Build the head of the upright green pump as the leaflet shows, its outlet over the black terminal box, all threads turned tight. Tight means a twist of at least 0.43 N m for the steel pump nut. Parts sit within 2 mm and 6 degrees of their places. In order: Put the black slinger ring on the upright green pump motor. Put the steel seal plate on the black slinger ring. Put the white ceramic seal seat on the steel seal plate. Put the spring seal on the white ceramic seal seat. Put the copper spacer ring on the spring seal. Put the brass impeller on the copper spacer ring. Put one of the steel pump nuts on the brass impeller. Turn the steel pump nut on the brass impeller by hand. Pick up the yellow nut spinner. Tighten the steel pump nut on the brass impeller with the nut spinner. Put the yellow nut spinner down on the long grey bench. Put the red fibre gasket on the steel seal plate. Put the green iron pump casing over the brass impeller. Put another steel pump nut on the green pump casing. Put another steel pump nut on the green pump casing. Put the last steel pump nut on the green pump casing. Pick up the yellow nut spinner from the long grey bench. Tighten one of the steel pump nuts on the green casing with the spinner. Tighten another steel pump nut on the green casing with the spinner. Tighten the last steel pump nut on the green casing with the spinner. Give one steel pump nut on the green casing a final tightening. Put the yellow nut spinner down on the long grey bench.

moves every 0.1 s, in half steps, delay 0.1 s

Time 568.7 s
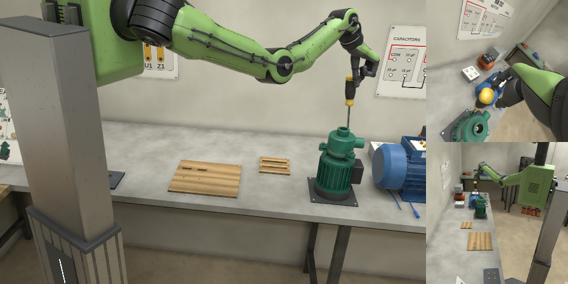C527 R616596539500600502598500521000t503536625i529557624m506544573r490542564e537570488

Rt502498500i498502500
Rt503498500i498502500
Rt503498500i497502500
Rt503498500i497502500
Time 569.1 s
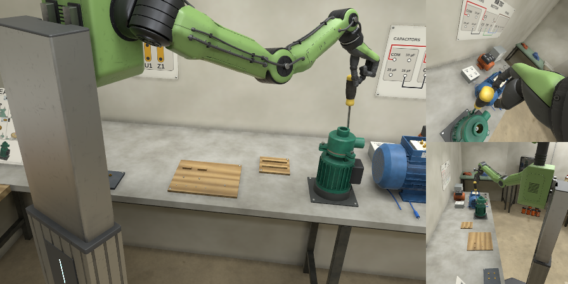C527 R616596539500600502598500521002t506534625i526559624m506544573r490542564e537570488

Rt503498499
Ri498502500
Rt498494500i501506501
Rt495491501i502509501
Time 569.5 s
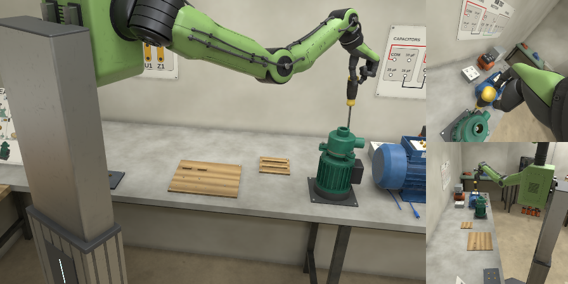C527 R616596539500600502598500521006t509532624i523561624m506544573r490542564e537570488

Ri503508501
Rt495497500i504503500
Rt493502500i506498500
Rt492505500i507495500
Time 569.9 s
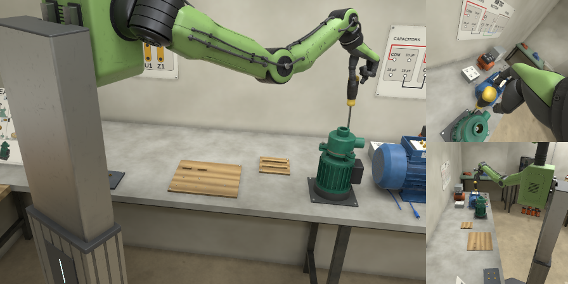C527 R616596539500600502598500521017t503524625i528569625m506544573r490542564e537570488

Ri506495500
Rt499506500i502495500
Rt503507500i497494499
Rt506507500i495493499
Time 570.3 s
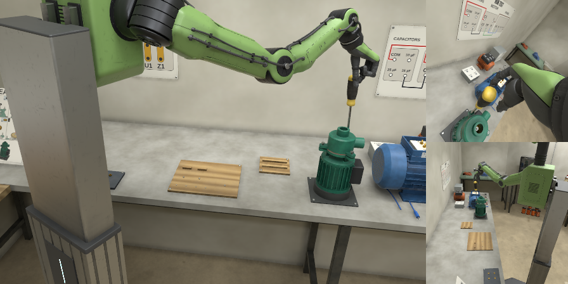C527 R616596539500600502598500521008t496530625i534563625m506544573r490542564e537570488

Rt506504500
hold
Ri499500500
hold
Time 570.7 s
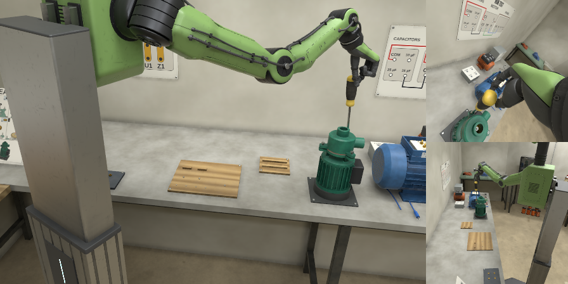C527 R616596539500600502598500521000t503536625i529557624m506544573r490542564e537570488

Rt501499500i499501500
hold
Rt501499500
Ri499501500
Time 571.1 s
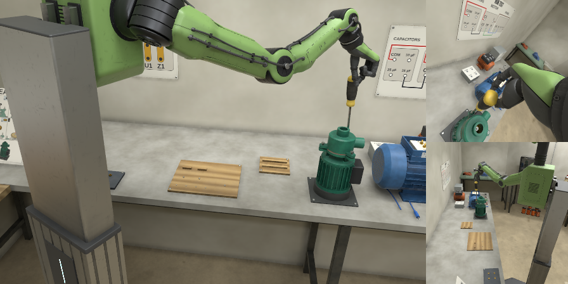C527 R616596539500600502598500521001t504535625i528558624m506544573r490542564e537570488

hold
Rt496496500i501504501
Rt495494500i504506501
Rt494494500i505507501
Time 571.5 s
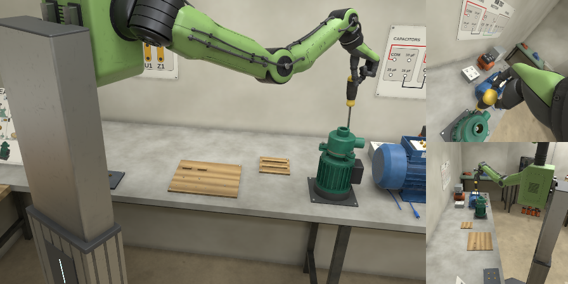C527 R616596539500600502598500521005t502533625i528561625m506544573r490542564e537570488

Ri504504500
Rt497499500i503501500
Rt498501500i502499500
Rt498502500i502498500
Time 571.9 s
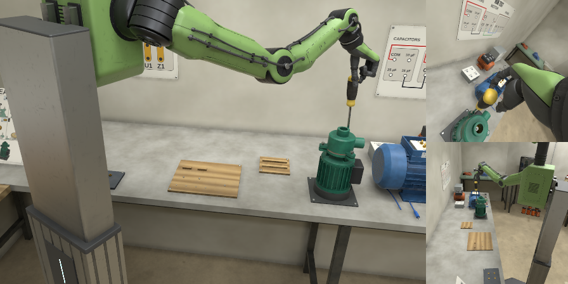C527 R616596539500600502598500521012t497528625i534566625m506544573r490542564e537570488

Rt500503500i500497500
Rt503505500i498496499
Rt505506500i495494499
Rt506506500i495494499
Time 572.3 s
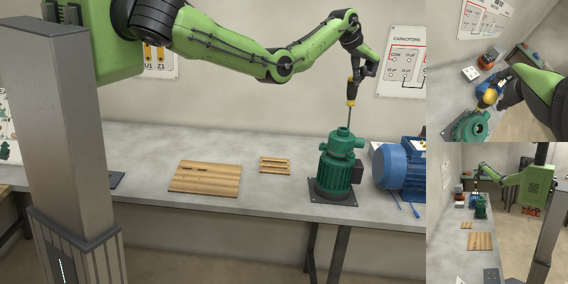C527 R616596539500600502598500521005t498532625i533562625m506544573r490542564e537570488

Rt504502500
Ri499499500
Rt501499500
hold
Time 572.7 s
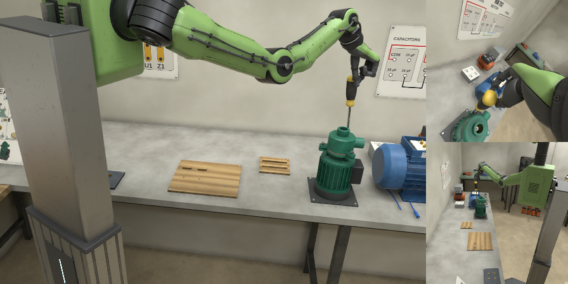C527 R616596539500600502598500521000t503536625i529557624m506544573r490542564e537570488

hold
Ri499500500
hold
Rt501499500
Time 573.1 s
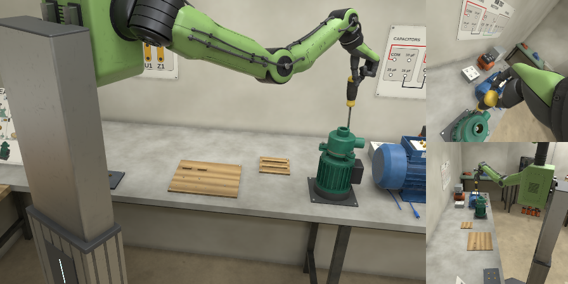C527 R616596539500600502598500521000t503536625i529558624m506544573r490542564e537570488

Ri500501500
Rt498499500i501501500
Rt495496500i504505501
Rt493494500i505507501
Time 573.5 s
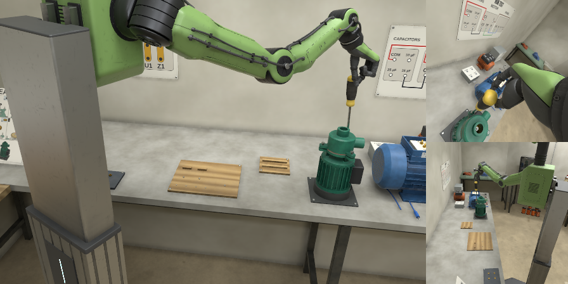C527 R616596539500600502598500521002t503534625i529558624m506544573r490542564e537570488

Rt496493500i502507501
Rt504492500i496508500
Rt512492500i488508500
Rt516493500i485506500
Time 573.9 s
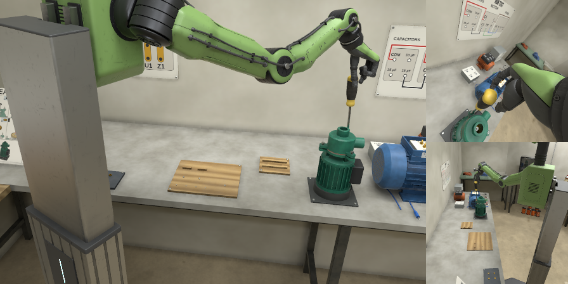C527 R616596539500600502598500521015t501526625i529568625m506544573r490542564e537570488

Rt499501500i501499500
Rt501500500i499500500m500500501
Rt505499499i496501500r500498502
Rt508497499i492502500m500500501
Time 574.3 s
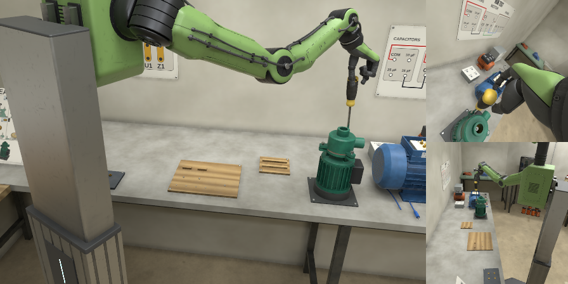C527 R616596539500600502598500521019t508523625i523571626m506544573r490542564e537570488

Rt505509499i494500499
Rt501506500i497496500
Ri499495500
Rt500504500
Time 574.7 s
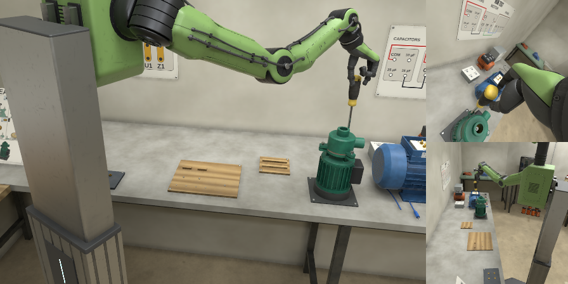C527 R616596539500600502598500521014t515528624i515571625m506544574r490540566e537570488

Rt500504500i500494500
Rt500504500i500494500
Rt500504500i500497500
Rt501504499i501496499r500500499
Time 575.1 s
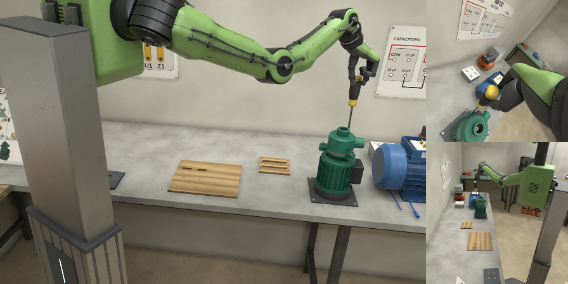C527 R616596539500600502598500521010t515530625i515566626m507544574r490540566e537570488

Rt501505498m500500498r500501498
Rt501506498i501493498m500500497r500500497
Rt500506499m500500497r500500497
Rt500503500m500500497r500500497
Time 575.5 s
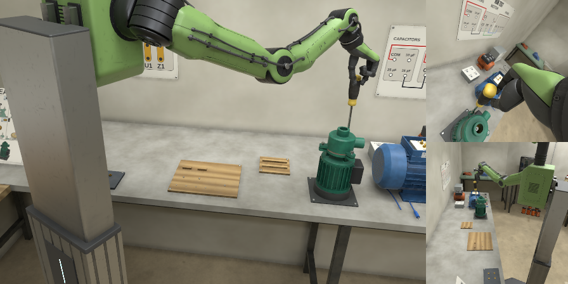C527 R616596539500600502598500521002t516535623i516561625m507544571r490540564e537570488

Ri500499500r500501498
Rt500501501i500500501m500499504r500500504
hold
Rt500502501i500499501
Rt500503500i500498501
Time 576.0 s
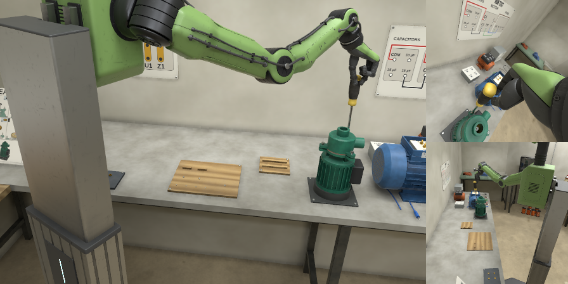C527 R616596539500600502598500521000t515537624i516559625m507543573r490540565e537570488

Rt499496501i500506502m499500505
Rt499479503i499521503m499503522
Rt500464502i504533501m497532545
Rt501461499i507536497m500554543
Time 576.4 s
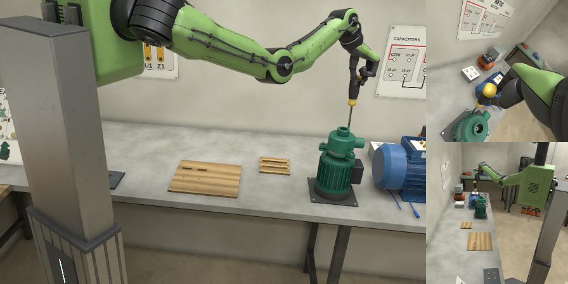C527 R616596539500600502598500521007t515532626i516567628m506543582r490540566e537570488

Rt500468496m500551525
Ri504513497m503529506
Rm501515500
Rt500497499i501502500m501509500
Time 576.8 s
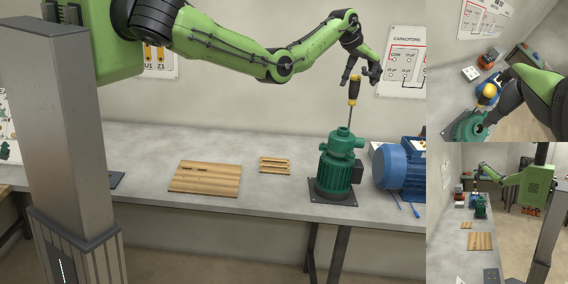C527 R616596539500600502598500521094t515491624i523602625m505597626r490540566e537570488

Ri501502500
R499502504t500511502i500490501m500492500
R497506514500496500500t500517502i500489501m500489500
R496510522500492500500t500515501i500488500m500489500
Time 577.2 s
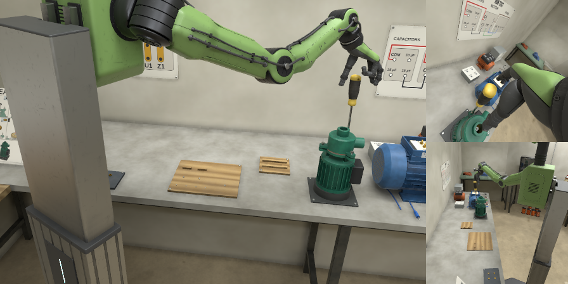C527 R616596539500600502598500521096t515490624i524602625m506604626r490540566e537570488

R498508523500492500500t500510500i500490500m500489500
R499506515t500508500i500489500m500489500
R500502506t500506500i500496500m500490500
Ri500497500m500495500
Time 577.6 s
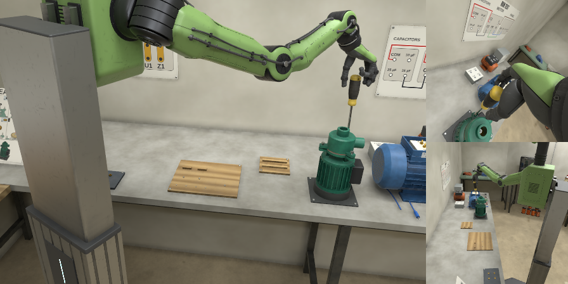C527 R615598543499600502597500526065t515508625i523586626m506588626r490540566e537569491

R500500500m500499500
Rt500499500i500499500m500499500
Rt500503500i500496500m500495500
hold
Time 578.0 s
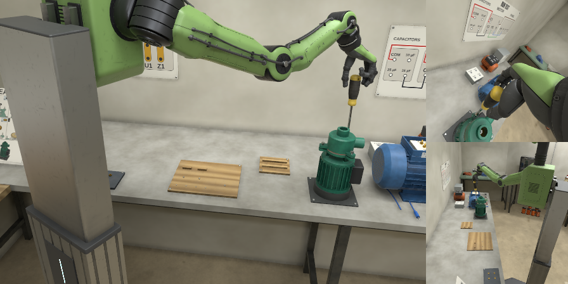C527 R616598543499600502597500526057t515511625i523583626m506583626r490540566e536569491

Rt500504500i500496500m500494500
Rt500504500i500495500m500494500
Rt500504500i500495500m500494500
Rt500504500i500494500m500494500
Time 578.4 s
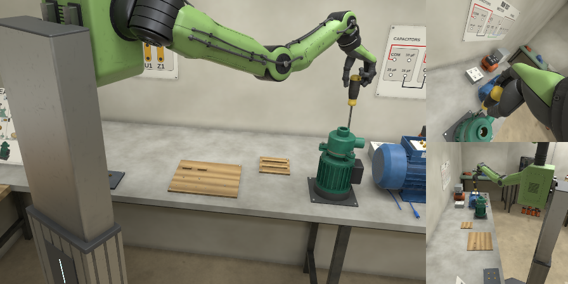C527 R616598543499600502597500526046t515515625i523577626m506575626r490540566e536569491

Rt500505500i500494500m500494500
Rt500505500i500494500m500494500
Rt500505500i500494500m500494500
Rt500506500i500494500m500494500
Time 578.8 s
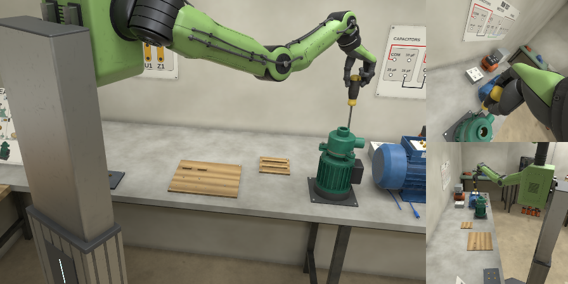C527 R616598543499600502597500526033t515521625i523570626m506567626r490540566e536569491

Rt500506500i500493500m500494500
Rt500501499i500498499m500496499
Rt500508498i500496499m500497498r500500499
Rt501516496i499494498m500495497r500500497
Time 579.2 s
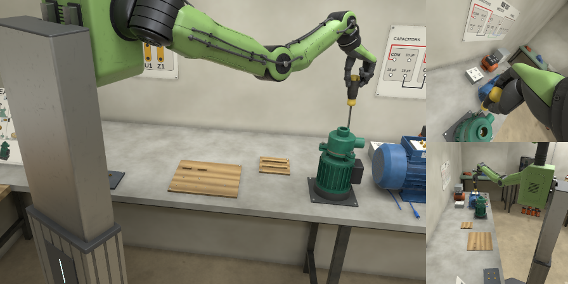C527 R615598543499600502597500526028t515522625i524566626m506563626r490540566e536569491

Rt502521495i499492498m500493497
Ri499491497m500492497r500500497
Ri499490497m500491496r500500497
hold
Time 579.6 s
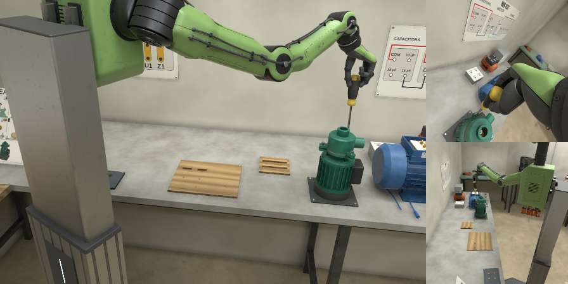C527 R616598543499600502597500526025t515525624i524566626m506563625r490540562e536569491

Rr500500497
hold
Rm499491497r500501497
hold
hold
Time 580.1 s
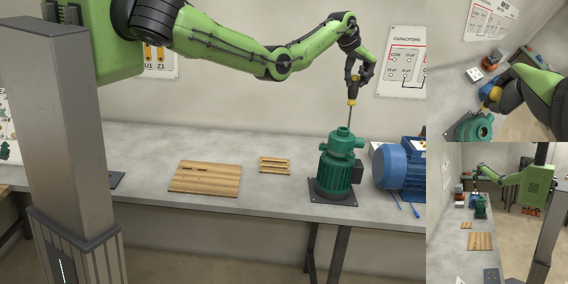C527 R616598543499600502597500526025t515525625i524566625m507563625r490541559e536569491

R499498502r500501498
R499496502
hold
hold
R500498496
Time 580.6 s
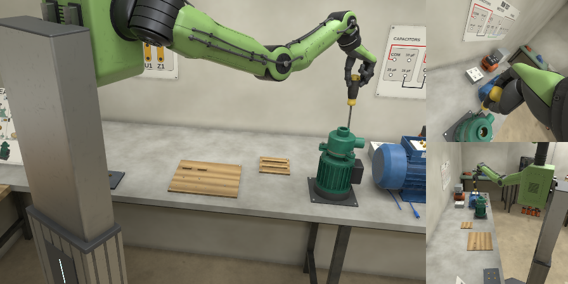C527 R616598543499600502597500526025t515524625i524566625m506563626r490542556e536569491

R499498491500502500500
R501498487500504500500
R501498485500506500500
R501498485
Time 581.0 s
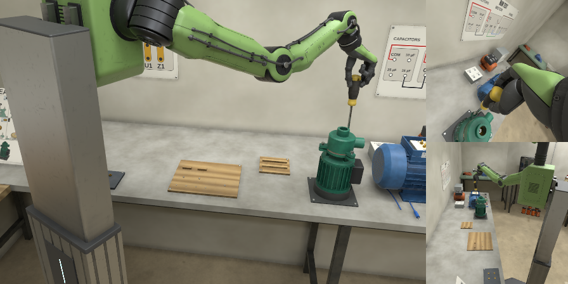C527 R616597541499600502597500523025t515524625i524566625m506563626r490542556e537570490

R501498487500504500500
Rt503519495r500501500
R499498497
hold
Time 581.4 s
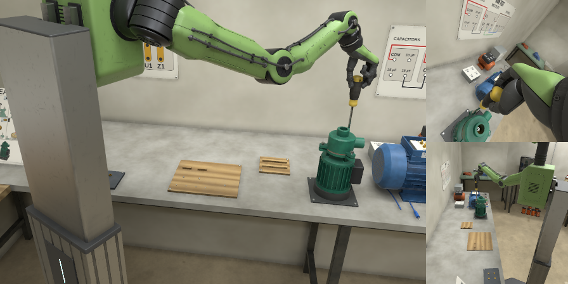C527 R616597539500600502598500521025t515524625i524566625m506563626r490543556e537570489

hold
R498500499498496499500t501510498i499495499m500496498
R500500500494492500500t499500500i500499500m500500501
R499500502487482499500t500499500i500502500m500502500
R499498504482470497500t500498500i500503500m500503500
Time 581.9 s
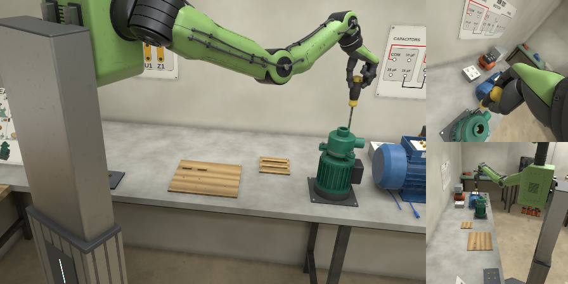C527 R616598539500600500597500524026t515523625i524566626m506563626r490543556e537570489

R495500507471452493500t500497500i500504500m500504499
R495500507462438488500t500496500i500504500
R495502507461436483500t500498500m500505500r500499502
R493504506465442480500t500501500i500501500m500504500r500499505
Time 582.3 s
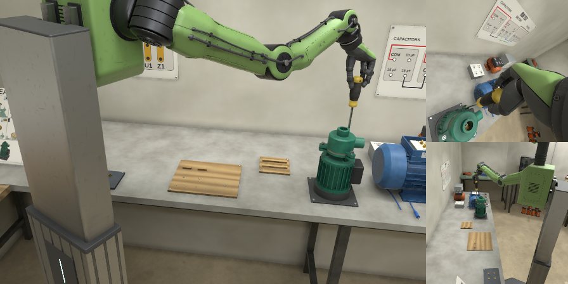C527 R616597539511597478582504558035t515519625i524571626m506568626r490543556e536569491

R492504503468446477500t500503500r500498506
R490502503470448473500r500498506
R491504501473452470500r500499505
R491504501477458472500i499500500
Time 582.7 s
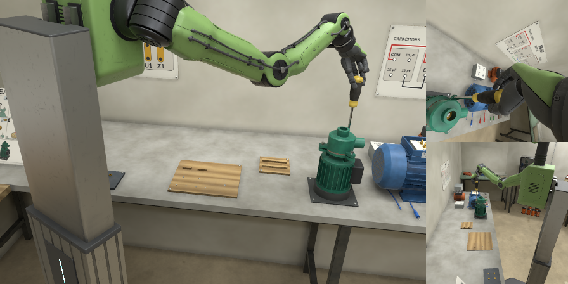C527 R616598540534588467558507581035t515522625i524572626m506571626r490541562e534574490

R496502500486476482500r500500502
hold
hold
R500500500500500500500
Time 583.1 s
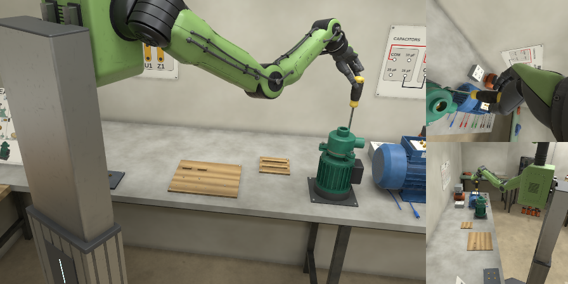C527 R615598540553578467543510590034t515522625i523572626m506571626r490540566e532580487

hold
hold
Rt500506500i500495500m500495500
R500500500501504503500i500494500
R502500501503508508500t500506500i500494500m500494500
